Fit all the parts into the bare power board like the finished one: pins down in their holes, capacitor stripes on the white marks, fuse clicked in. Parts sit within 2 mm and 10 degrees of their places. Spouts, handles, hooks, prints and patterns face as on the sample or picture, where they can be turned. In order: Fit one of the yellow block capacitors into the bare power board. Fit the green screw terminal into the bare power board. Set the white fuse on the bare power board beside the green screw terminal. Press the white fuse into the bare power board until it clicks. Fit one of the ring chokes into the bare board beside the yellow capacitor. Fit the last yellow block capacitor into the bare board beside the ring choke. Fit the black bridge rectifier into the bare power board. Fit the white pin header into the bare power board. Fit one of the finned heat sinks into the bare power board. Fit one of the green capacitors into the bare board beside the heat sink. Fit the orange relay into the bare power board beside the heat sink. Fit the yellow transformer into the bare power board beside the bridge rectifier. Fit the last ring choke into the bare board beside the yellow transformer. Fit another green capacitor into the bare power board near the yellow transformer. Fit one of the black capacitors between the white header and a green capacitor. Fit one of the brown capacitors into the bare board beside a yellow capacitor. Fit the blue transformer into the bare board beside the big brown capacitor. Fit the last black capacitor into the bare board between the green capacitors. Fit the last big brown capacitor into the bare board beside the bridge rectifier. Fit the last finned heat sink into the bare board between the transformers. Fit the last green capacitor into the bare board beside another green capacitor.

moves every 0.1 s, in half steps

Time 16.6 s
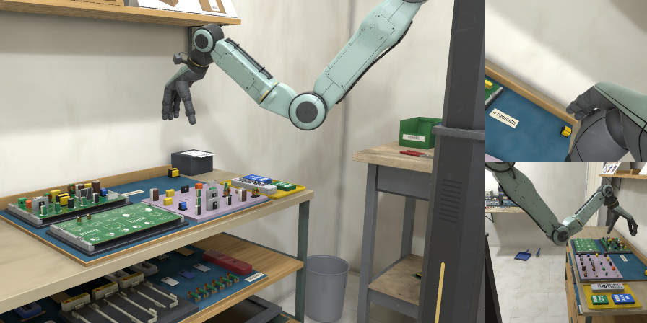C512 R452540603500600500435500576115t519487648i527625649m505626650r484626645e545530565

hold
Rm500498500
Ri497500500m500477498r500488501
Ri495500500m501448482r500451492
Ri493500499m502437455r502431465
Rm502456451r503443438
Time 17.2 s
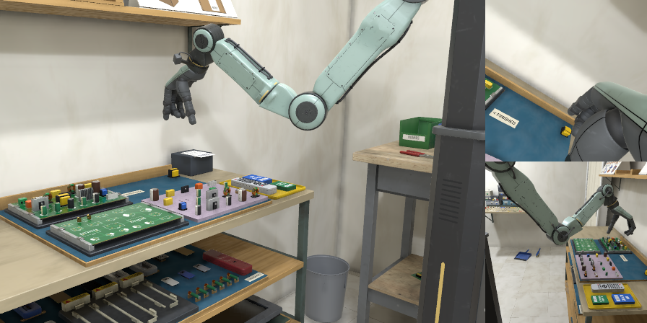C512 R452540603500600500435500576091t519487648i522623649m506570628r483573634e545530565

Rm502482466r504475447
Rm501496487
Rm500499492r500500492
hold
B500500501
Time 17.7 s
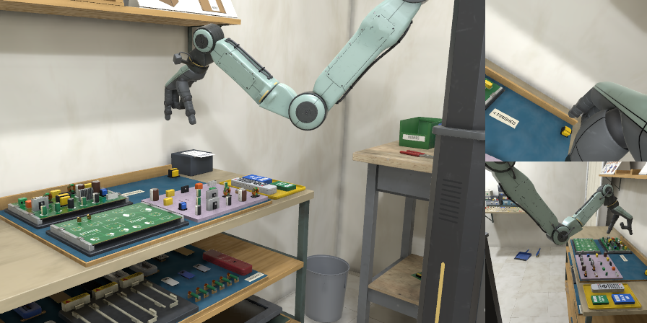C512 R452540603500600500435500576080t520487647i520621650m508553591r487548580e545530565

B499500505
B499500510
B498500516
B498500520
R500500498 B497500525
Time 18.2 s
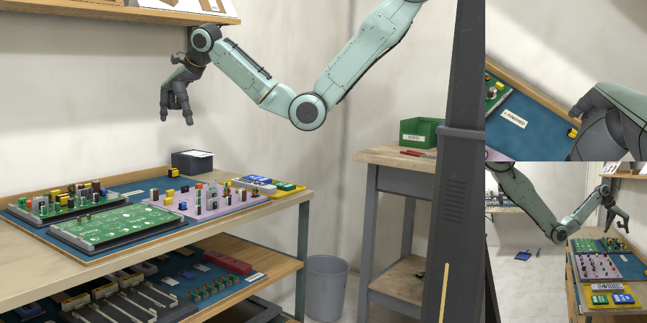C512 R450540595500600500431500573080t520487647i520621650m507552590r487548580e544530561

B497500530
R500500498 B496500534
B496500538
B495500542
B495500546
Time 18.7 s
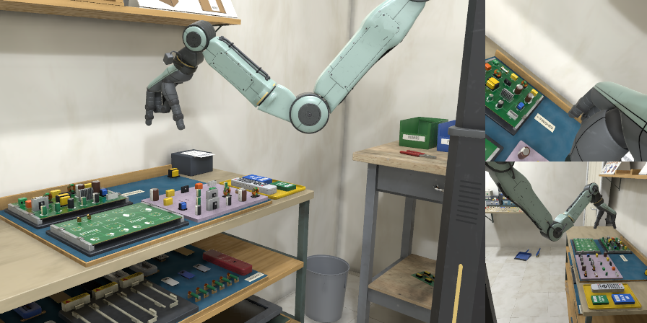C512 R445540570500600500422500563080t520487647i520621650m507552590r487548580e543530549

B494500550
B494500554
R500498498 B494500556
B493500559
B493500562
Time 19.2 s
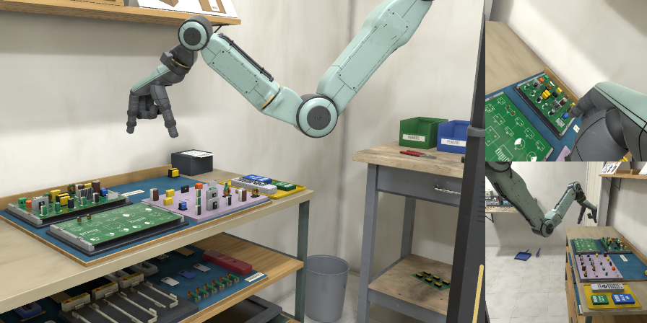C512 R443540531500600500411500545080t520487647i520621650m507552590r487548580e544530531

R502500500 B493500564
B492499566
B492499567
B492499569
B492499569
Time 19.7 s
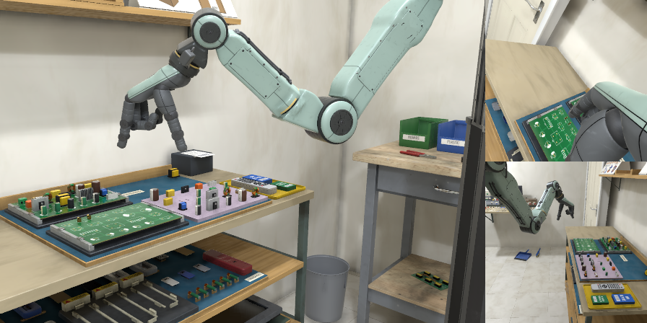C512 R453540484500600500402500521080t520487647i520621650m507552590r487548580e550530510

R500500500 B492499570
B492499570
B492499570
B492499569
B492499568
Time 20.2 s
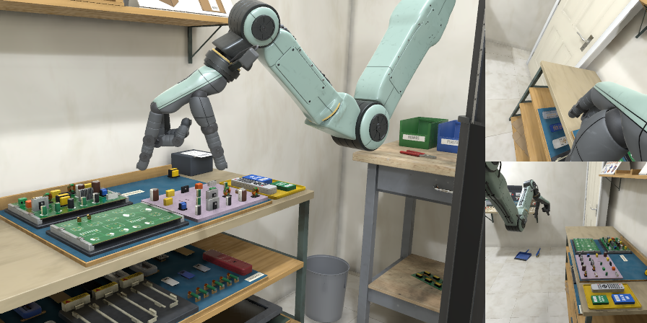C512 R476540439500600500400500495080t520487647i520621650m507552590r487548580e562530490

B492499567
B493499566
B493499564
B493499561
B493499559
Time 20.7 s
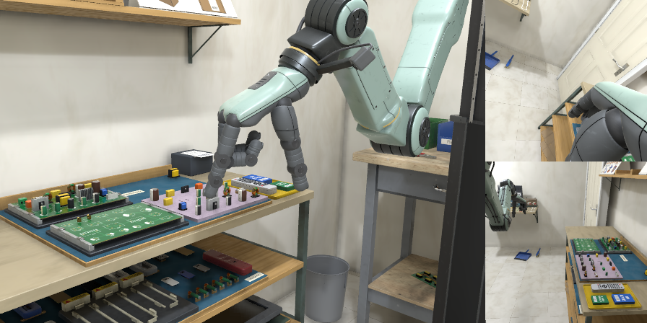C512 R507540404500600500405500470080t520487647i520621650m507552590r487548580e578530475

B494499557
B494499553
R498500501 B495499549
B495499546
B495499543
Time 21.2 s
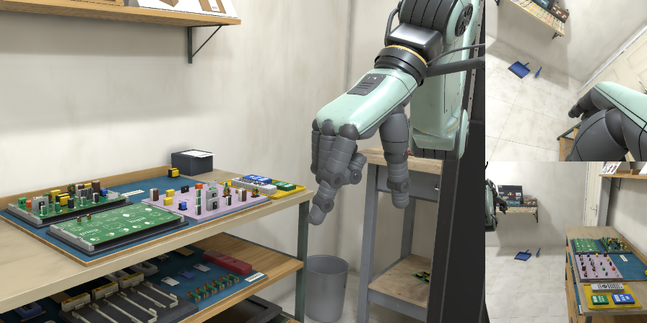C512 R537540383500600500413500451080t520487647i520621650m507552590r487548580e593530466

B496499538
B497499533
R498500501 B497499529
B497499526
B498500521
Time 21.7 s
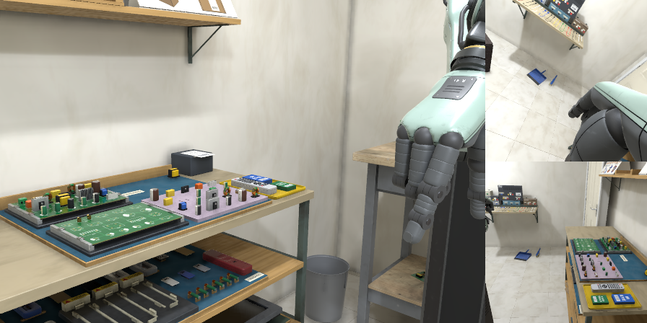C512 R558540372500600500419500441080t520487647i520621650m507552590r487548580e603530462

B498500515
R497500503 B499500510
B500500506
R498500501 B503500502
B510500501
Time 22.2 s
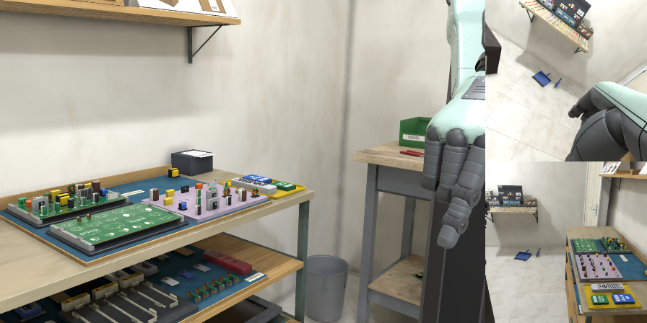C512 R563540370500600500421500438080t520487647i520621650m507552590r487548580e606530461

B521500501
B531500502
B540500504
B548500504
B554500504
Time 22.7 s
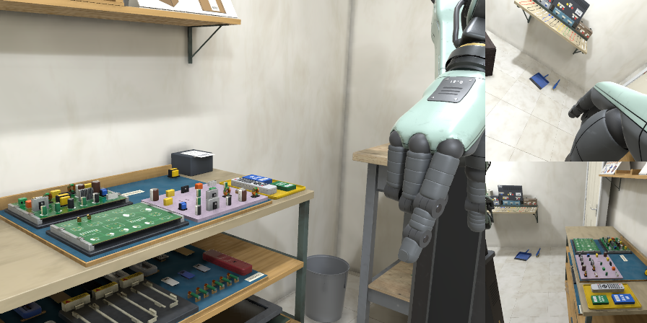C512 R548540359500600500421500439080t520487647i520621650m507552590r487548580e591530450

B557500503
B558500503
B557501503
B553501503
B548501501
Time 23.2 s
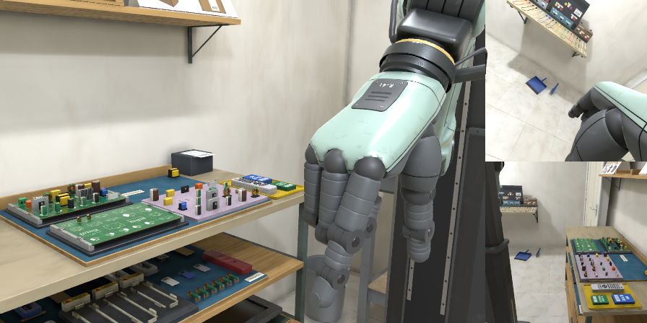C512 R524541339500600500421500438080t520487647i520621650m507552590r487548580e567530431

B541500499
B532500499
B522500501
B511500501
B503500498
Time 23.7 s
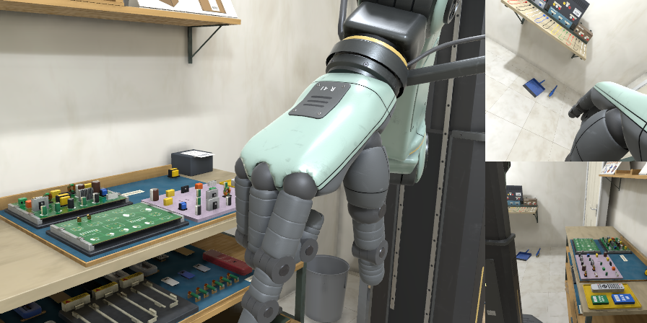C512 R512541330500600500422501438080t520487647i520621650m507552590r487548580e555530421

B499500492
B499500485
B500500479
R494502500 B500500474
B500500469
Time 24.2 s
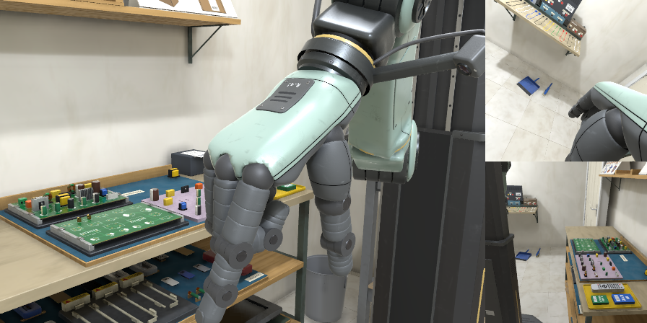C512 R504541335500600500418500442080t520487647i520621650m507552590r487548580e551530423

B500500463
B500500458
B500500454
R496500502 B500500450
B500500446
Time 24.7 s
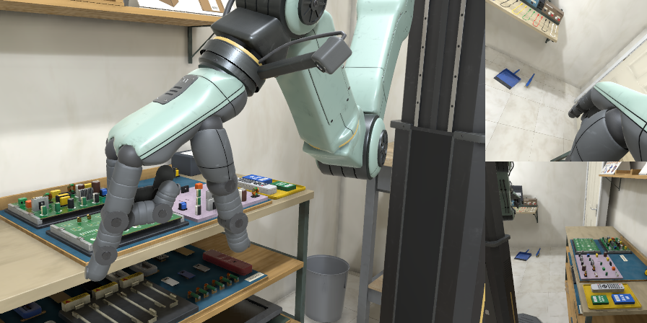C512 R479540351500600500410500457080t520487647i520621650m507552590r487548580e540530430

B500500442
B500500439
B500500437
B500500434
B500500432
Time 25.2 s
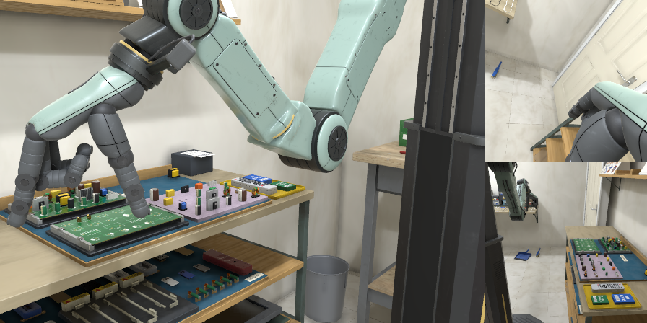C512 R452540377500600500403500476080t520487647i520621650m507552590r487548580e527530443

B499500432
B499500432
B500500431
B500500432
B500500433
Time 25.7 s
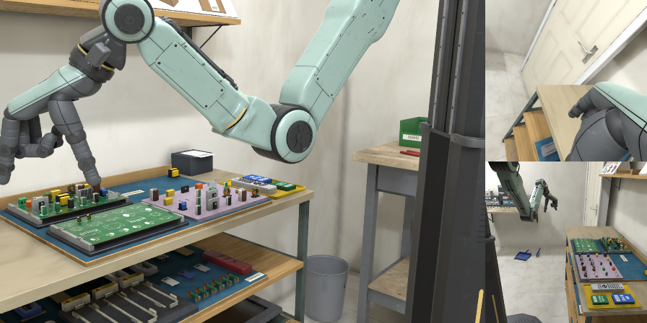C512 R427540417500600500400500502080t520487647i520621650m507552590r487548580e517530461

B500500435
B500500436
B500500439
B500500443
B500500447
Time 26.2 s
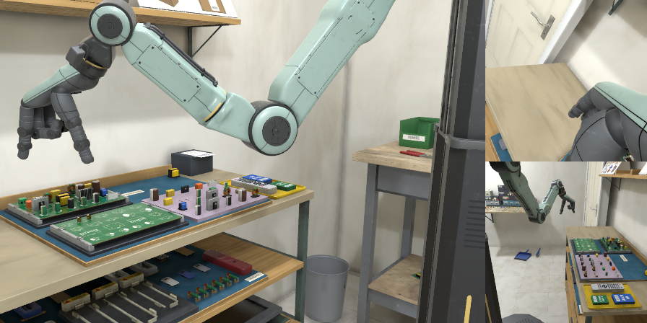C512 R413540458500600500404500527080t520487647i520621650m507552590r487548580e511530479

B499500450
B499500455
B500500460
B500500465
R498500498 B500500471
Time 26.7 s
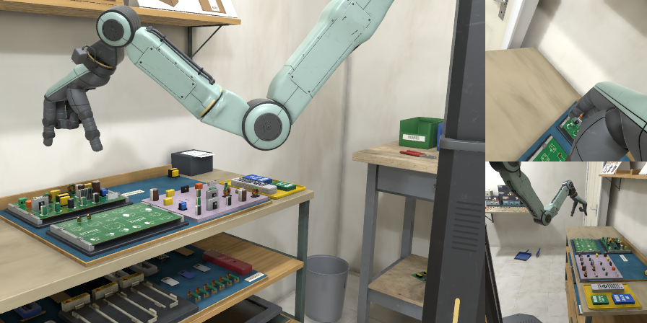C512 R410540491500600500410500544080t520487647i520621650m507552590r487548580e510530492

B500500477
B500500482
R500500498 B500500488
hold
R500500498
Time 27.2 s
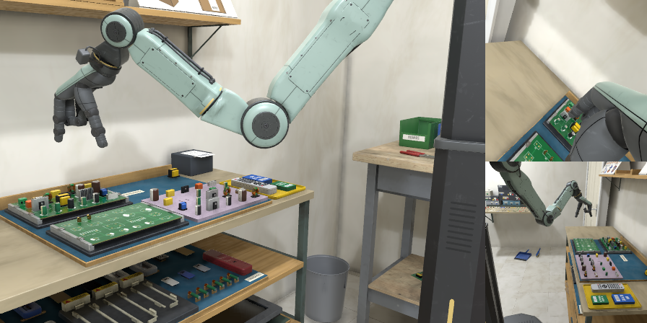C512 R410540501500600500413500549080t520487647i520621650m507552590r487548580e510530496

hold
hold
hold
hold
R500502500
R500512500e500512500
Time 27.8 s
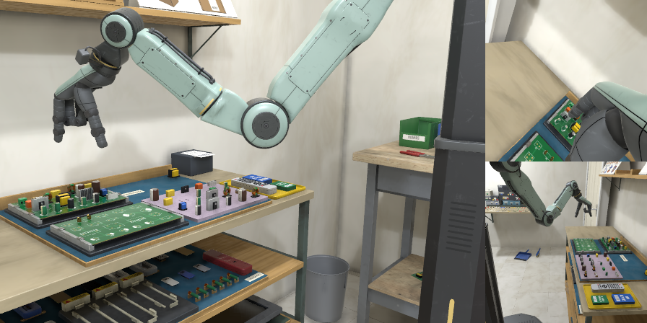C512 R410541501500600500413500549080t520487647i520621650m507552590r487548580e511530496

R500528500e500528500
R500542500e502540500
R500550500e504544500
R500548500e504544500
R500544500e502542500
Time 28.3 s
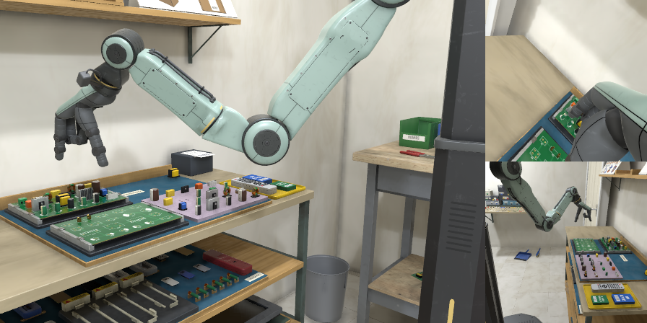C512 R410552501500600500413500549080t520487647i520621650m507552590r487548580e511540496

R500538500e500540500
R502536500e498540500
R500526500e494536499
hold
hold
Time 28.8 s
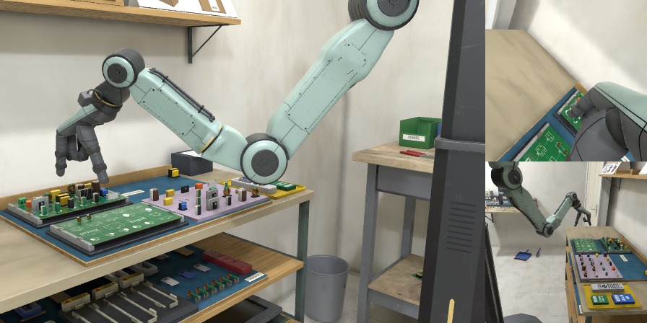C512 R410560501500600500413500549080t520487647i520621650m507552590r487548580e510550496

hold
hold
hold
R507500511t500502500i500499500
R516500524500502500500t500505501i500495500
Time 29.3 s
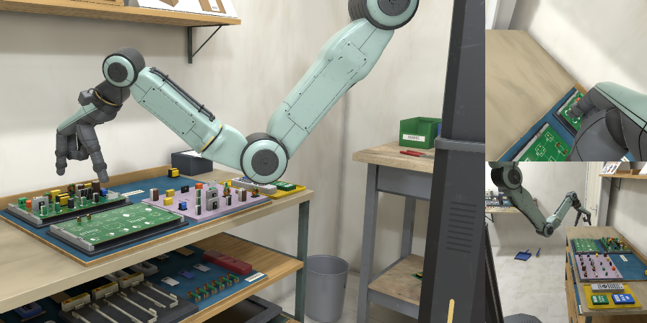C512 R410560501500600500413500549080t520487648i520621650m507552590r487548580e511550497

R528500541500504502500t500508501i500493500
R537502554500506502500t500510501i500495499
R542502564502508500500t500510500i500496498
R544504566502508500500t500510500i500495499
R544508566502506500500t500510500i500493500
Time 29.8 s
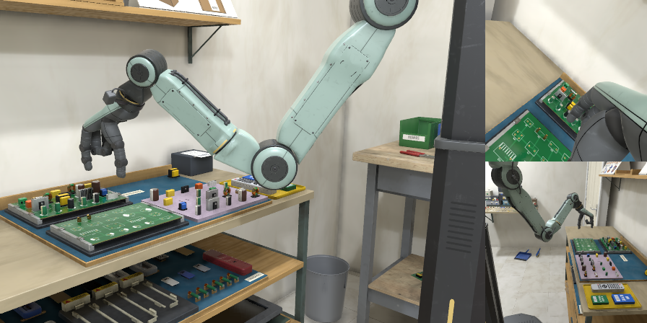C512 R421560516498600501416498554059t520503649i520608650m507552590r487548580e518555502

R546518568502506500500t500511500i500491500
R546528568502508502500t500511500i500490500
R544536566502508502500t500510500i500489500
R544540566502506500500t500510500i500489500
R546544566502506500500t500509500i500489500
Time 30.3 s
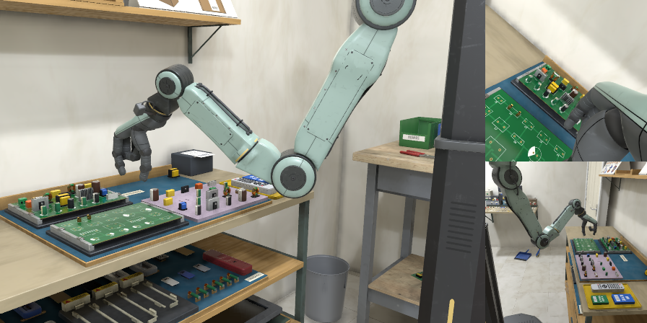C512 R433568535497600502419497559034t520519649i520592650m507552590r487548580e531561508

R546544566502508502500t500509500i500489500
R544544566502508502500t500510500i501489500
R544542568502508500500t500510500i500494500
R546542566502508500500t500509500i500494500
R544540564502506500500t500508498i501489498m500500498r500500499
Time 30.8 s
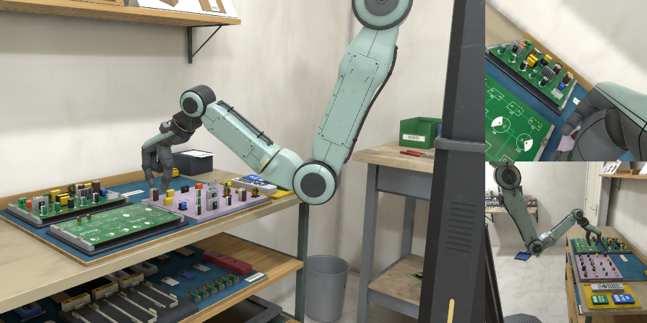C512 R444578552496600503423495564014t520532649i521579650m508552590r487548580e545566511

R541532560502506502500t500500499i500498500m501500500r500500499
R530522545t500501500i500499500
R520514528502504500500t500499501i500504501m500500501r500500501
R507506513i500502500
hold
